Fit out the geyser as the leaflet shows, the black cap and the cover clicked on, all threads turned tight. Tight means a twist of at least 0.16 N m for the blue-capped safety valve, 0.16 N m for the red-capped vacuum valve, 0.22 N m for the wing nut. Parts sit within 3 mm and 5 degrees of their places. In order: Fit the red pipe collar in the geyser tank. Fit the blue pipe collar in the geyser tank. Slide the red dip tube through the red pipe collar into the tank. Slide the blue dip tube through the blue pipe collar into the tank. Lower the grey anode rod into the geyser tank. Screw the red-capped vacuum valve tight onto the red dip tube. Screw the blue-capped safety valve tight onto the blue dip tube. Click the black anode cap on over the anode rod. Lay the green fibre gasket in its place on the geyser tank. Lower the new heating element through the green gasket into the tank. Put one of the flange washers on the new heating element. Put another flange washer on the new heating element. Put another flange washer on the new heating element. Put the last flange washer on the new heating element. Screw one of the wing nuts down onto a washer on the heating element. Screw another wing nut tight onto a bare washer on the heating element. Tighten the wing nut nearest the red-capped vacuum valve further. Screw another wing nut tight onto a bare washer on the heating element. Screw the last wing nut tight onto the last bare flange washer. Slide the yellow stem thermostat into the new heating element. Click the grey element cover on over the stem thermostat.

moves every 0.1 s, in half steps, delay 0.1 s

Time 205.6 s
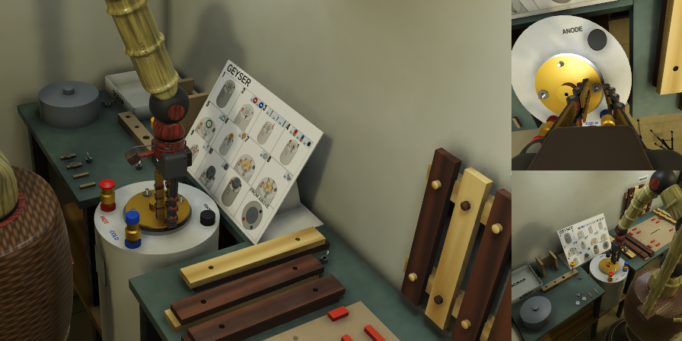C533 R466730559500600500543500410030e423568538

hold
R499478498
R496456500
R481442514
R462442533
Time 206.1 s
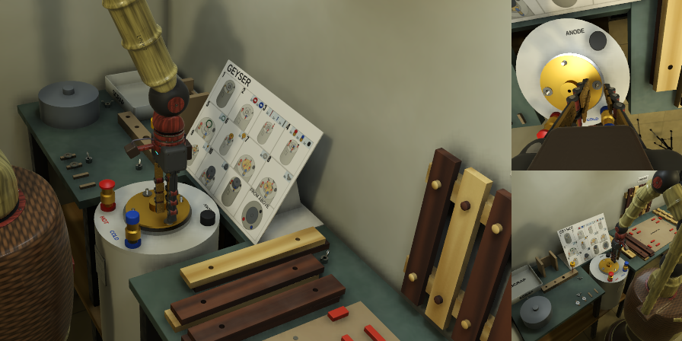C533 R464723560501600500543500410030e417563536

R439458554
R427478569
R420494576
R420496576
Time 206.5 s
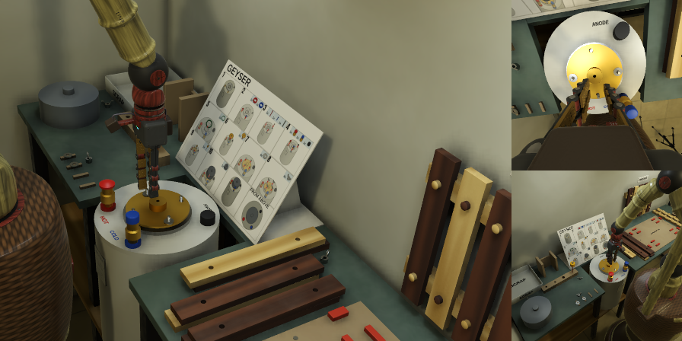C533 R450717574501600499543499410030e406559539

R419500574
R419502574
R419502574
R419502574
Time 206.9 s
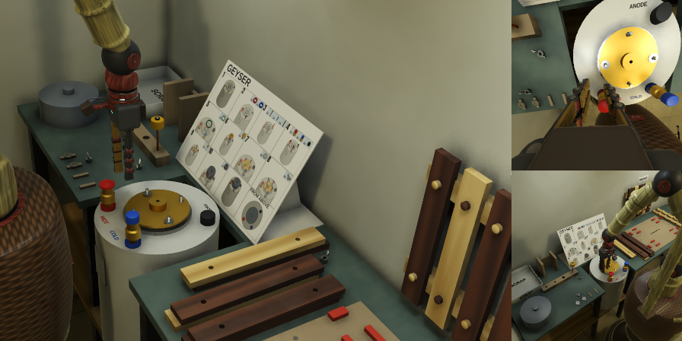C533 R433718590501600499543499410030e400560546

R417504575
R418506577
R420508576
R419510574503502501500
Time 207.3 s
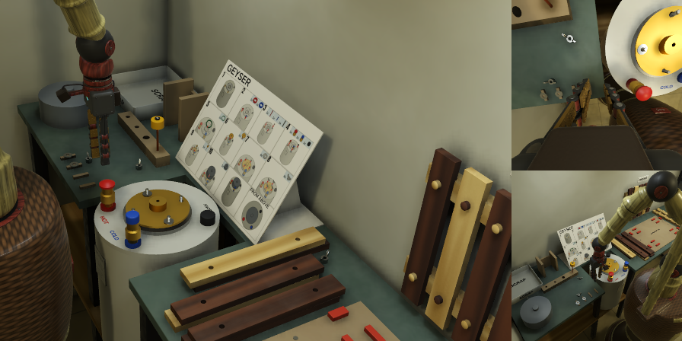C533 R416719606501600499543499410030e393562555

R419516574
R424524571
R437532558502500503500
R452534544
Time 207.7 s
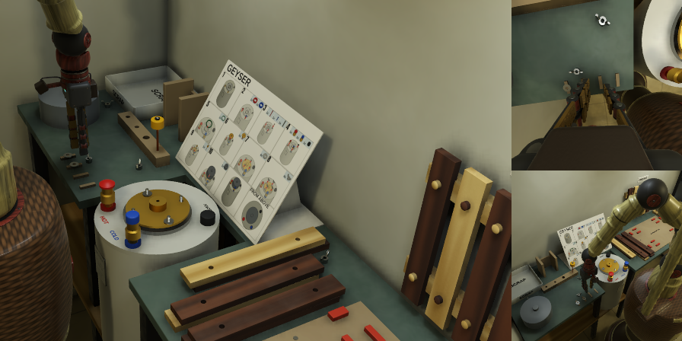C533 R402724620502600499542499409030e389565564

R471532525
R484524512
R492516503
R497510499
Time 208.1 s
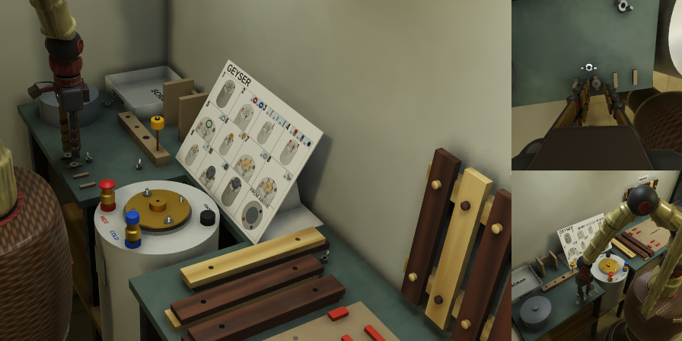C533 R397730625501600500542500409030e387571572

R499506498
hold
R499498498
hold
hold
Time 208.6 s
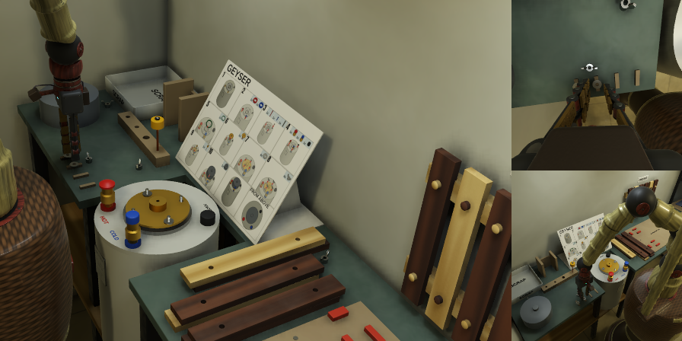C533 R397732625500600500542500409030e387572573

R498514497
R498530497
R499532494
R498522497
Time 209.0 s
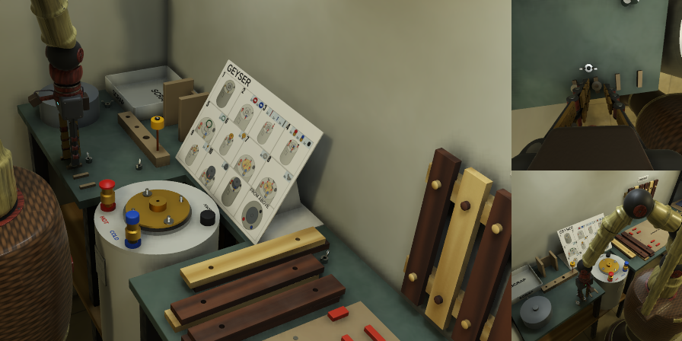C533 R397736625500600500542500409030e387574575

R498510497
hold
R501498497
R501498497500500500488
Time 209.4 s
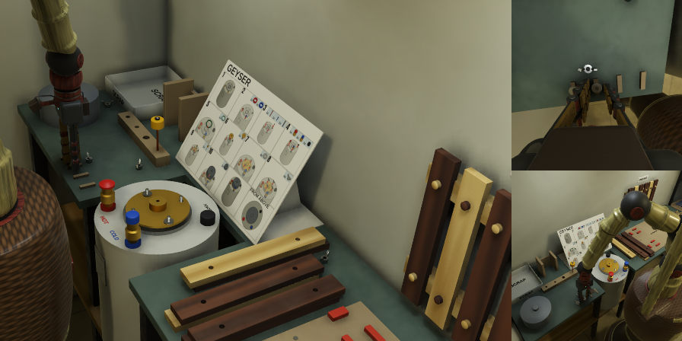C533 R397738625500600500542500409030e388576577

hold
hold
hold
hold
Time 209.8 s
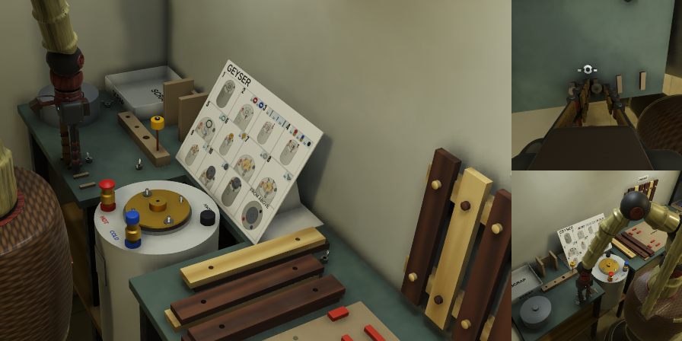C533 R397739625500600500542500409029e388576577

hold
hold
hold
hold
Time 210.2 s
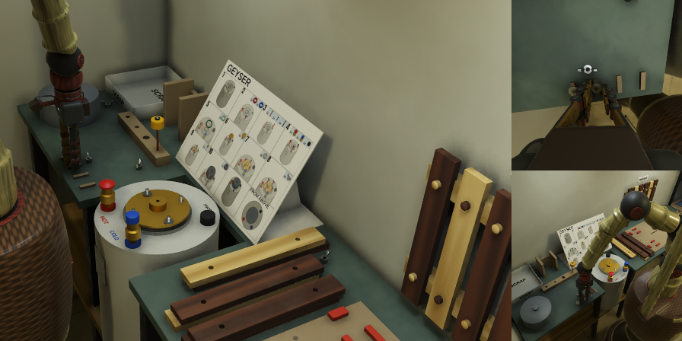C533 R397739625500600500542500409021e388576577

R499496498500500500496
hold
hold
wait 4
R502478496
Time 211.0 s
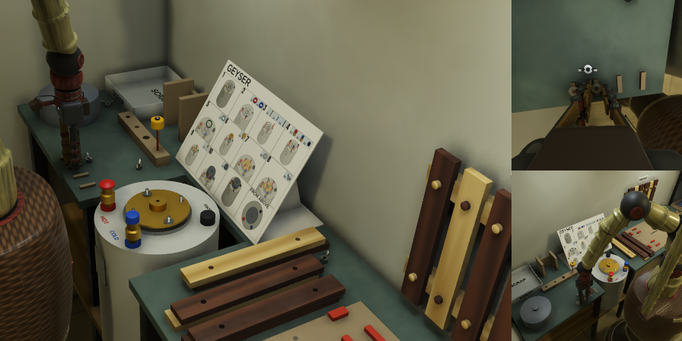C533 R397739625500600500542500409020e388576577

R511458491
R533446477
R557446460
R578456452
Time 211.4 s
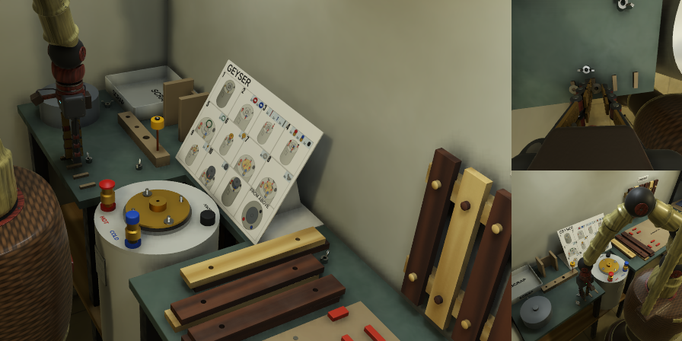C533 R401731622500600500542500409020e390569569

R587468446
R591480441
R591482441
R591482441
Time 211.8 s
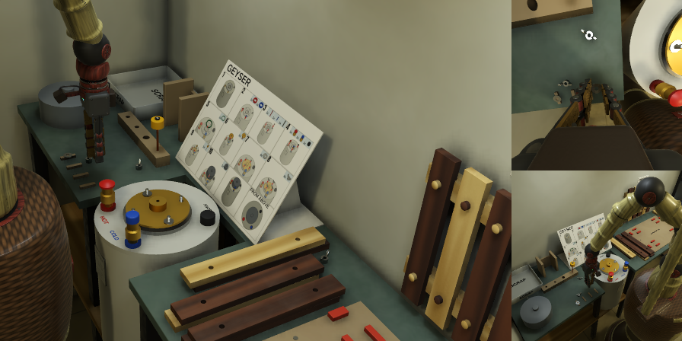C533 R420725611499600501542501409020e399565560

R591482441
R592482440
R593482442
R593482442
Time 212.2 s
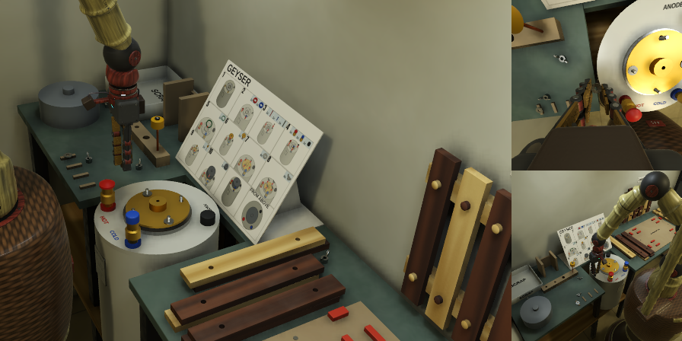C533 R439721598499600501542501409020e406564552

R593486442499498498500
R592492443
R589498442
R577506450
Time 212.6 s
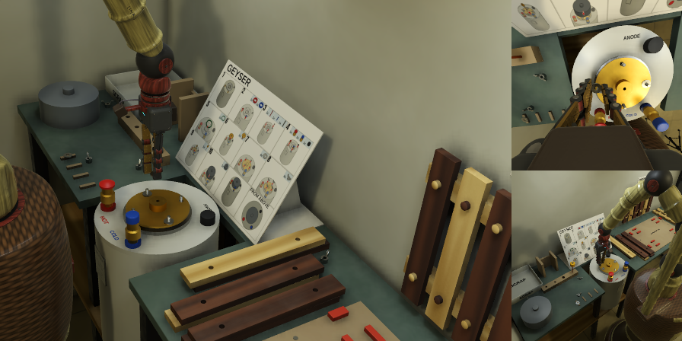C533 R456719588499600501543501410020e413564548

R560512460
R536518475
R519516486
R507512493
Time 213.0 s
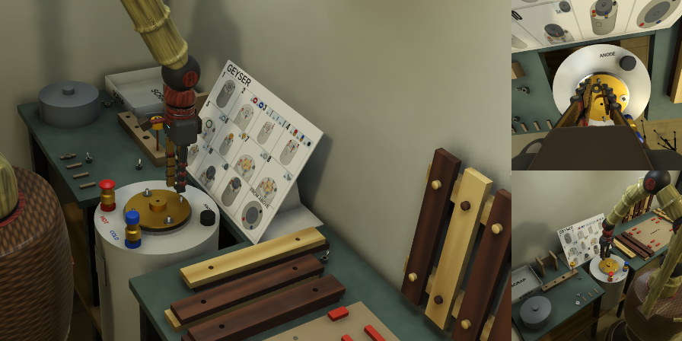C533 R470723580500600500543500410020e421567546

R503508498
R501504497
R501502497
hold
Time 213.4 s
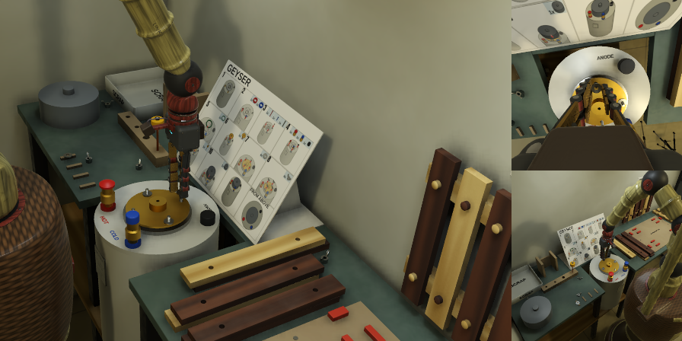C533 R470725579500600500543500410020e422568546

hold
hold
R497500499
R497502499
R498504497
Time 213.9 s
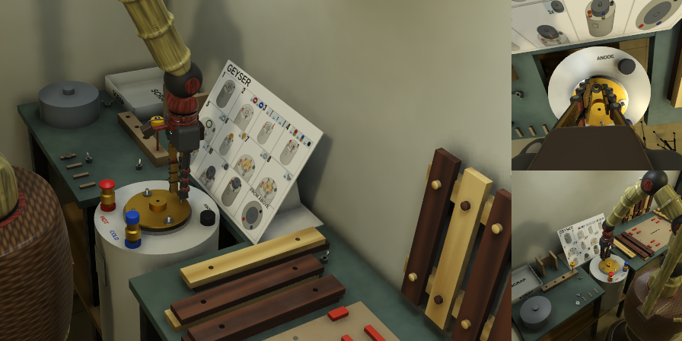C533 R470725580500600500543500410020e423569547

R498504497
R498504497
R499502498
R499504498
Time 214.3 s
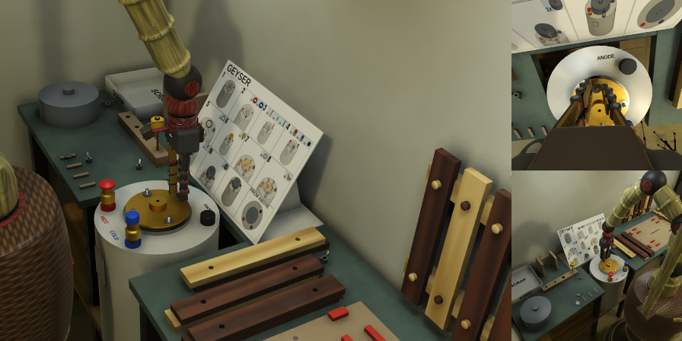C533 R470727579500600500543500410020e423569547

R499504498
R499506498
R501508497
R498508497
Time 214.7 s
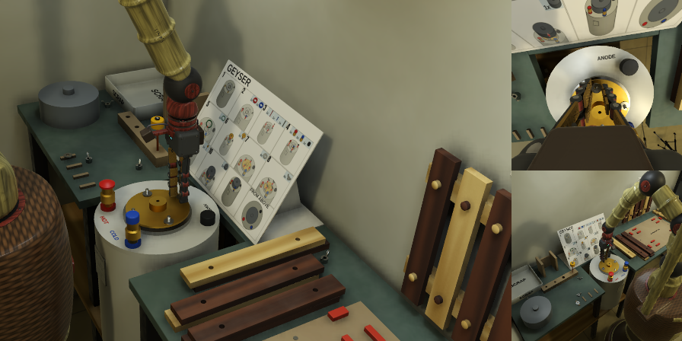C533 R470728580500600500543500410020e424570548

R498504497
R499500498
hold
hold
hold
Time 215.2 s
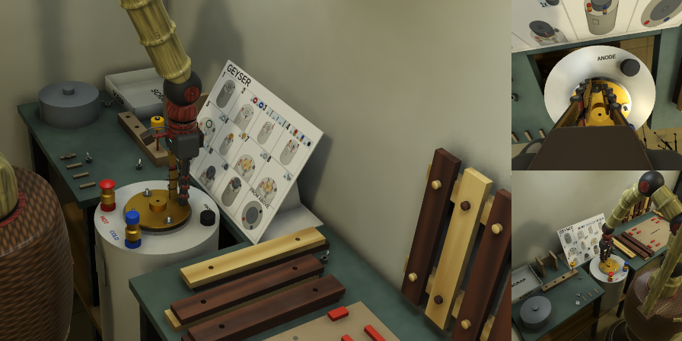C533 R470730579500600500543500410020e425571548

R498498497500500500510
R498498497500500500509
hold
R501496497
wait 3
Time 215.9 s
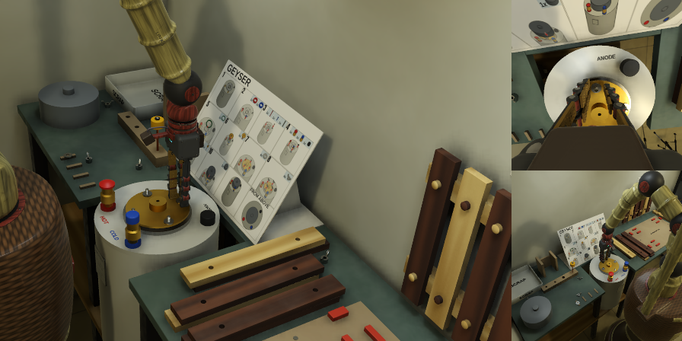C533 R470730579500600500543500410030e425571548

hold
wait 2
R499478498
R494458501
R471448518
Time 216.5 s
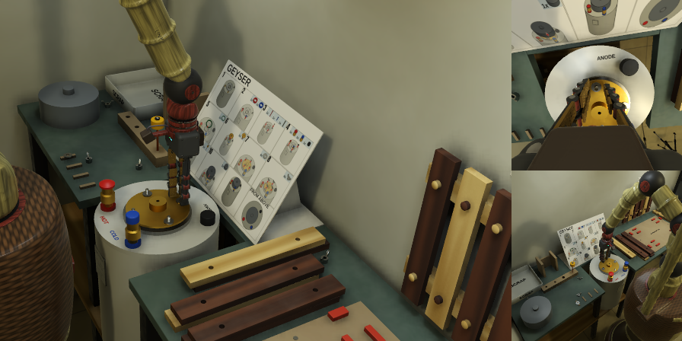C533 R470727580500600500543500410030e425571548

R443454533
R423470550
R414486558
R410498560
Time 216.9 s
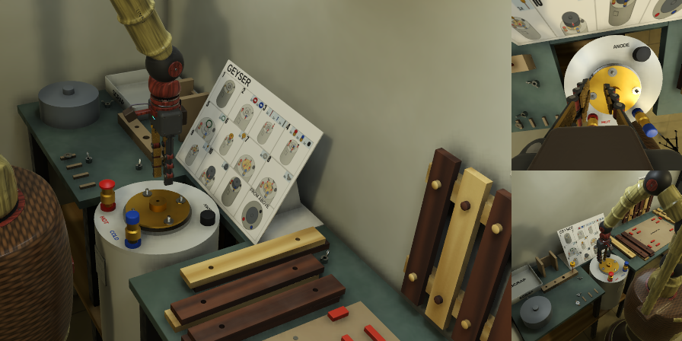C533 R455720590501600500543499410030e412564549

R412500559
R409502559
R408502557
R407502558
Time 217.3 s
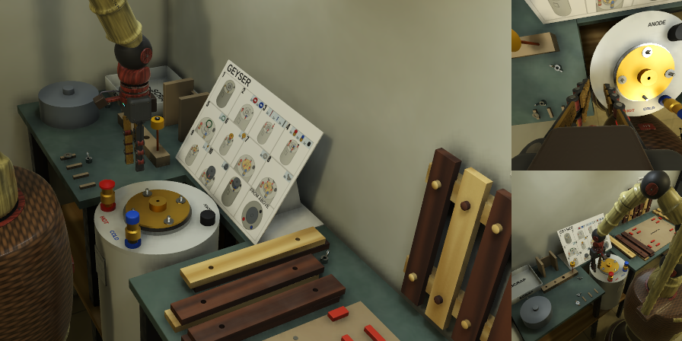C533 R439720601501600499543499410030e406564554

R408502560
R409504561
R410504560
R410506560503502501500
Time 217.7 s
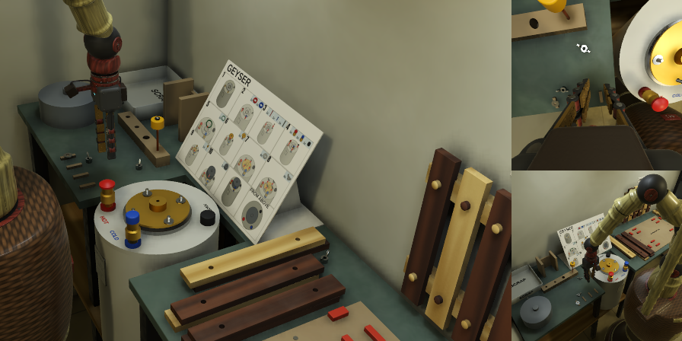C533 R420721614501600499543499410030e397565560

R409508559
R409514559
R414516558
R426522548
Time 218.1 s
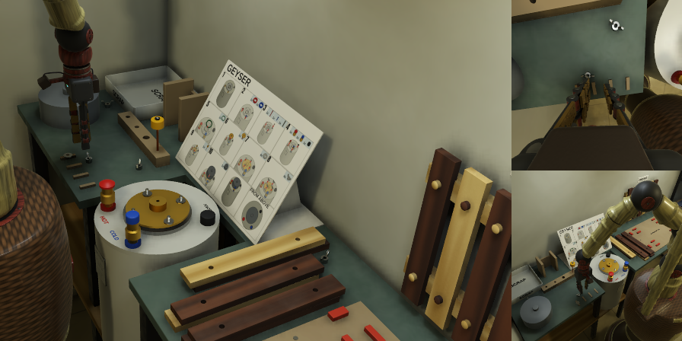C533 R401724627502600500542499409030e389567568

R443524538
R464524522
R481520512
R490514504
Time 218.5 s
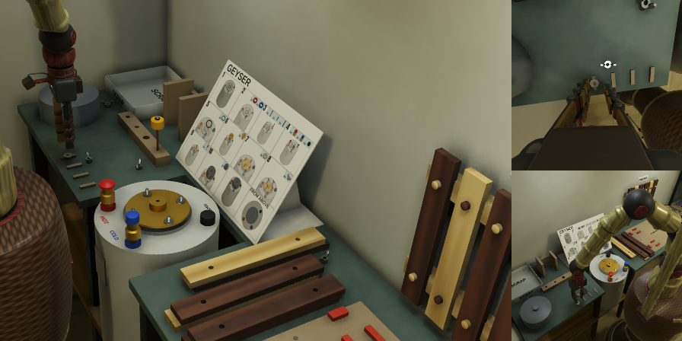C533 R391729635501600500542499409030e383572576

R496508500
R499504498
hold
hold
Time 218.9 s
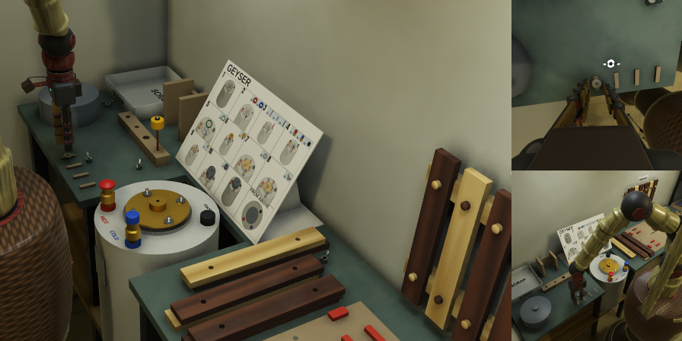C533 R390731635501600500542500409030e383574578

hold
R499514498
R499530498
R499534498
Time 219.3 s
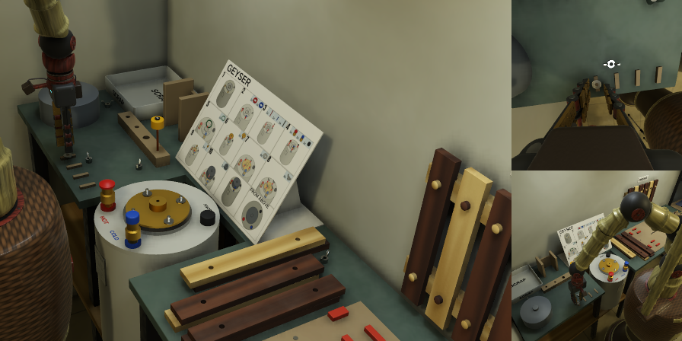C533 R390734635501600500542500409030e383575579

R500524500
R498510497
hold
hold
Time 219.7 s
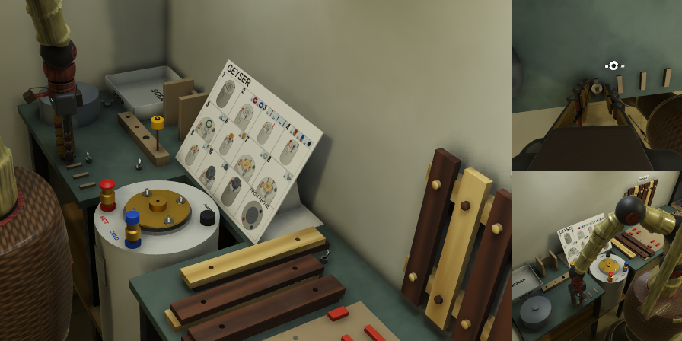C533 R390739636501600500542500409030e384579583

R501498497500500500489
hold
hold
hold
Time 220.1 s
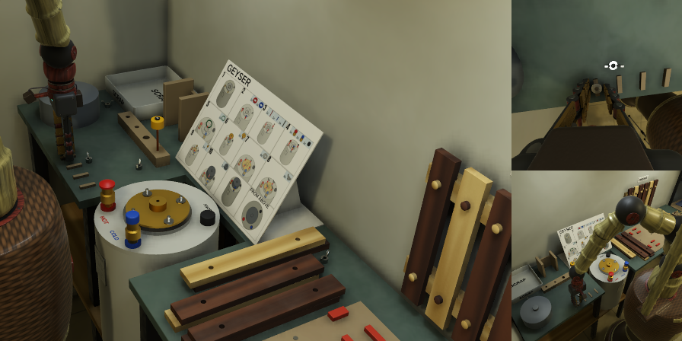C533 R390739635501600500542500409029e384579583

hold
hold
R499496498500500500496
hold
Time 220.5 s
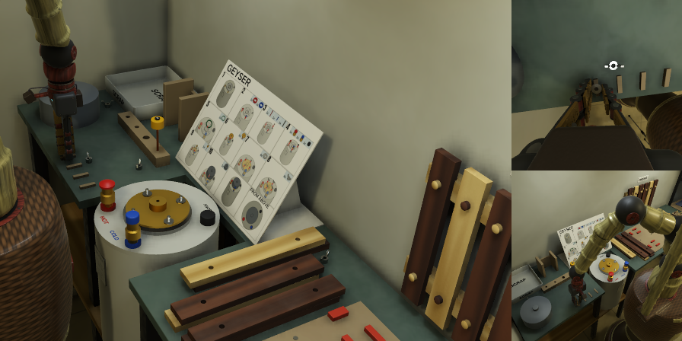C533 R390739635501600500542500409021e384579583

hold
hold
R498476497
R502454492
R517434475
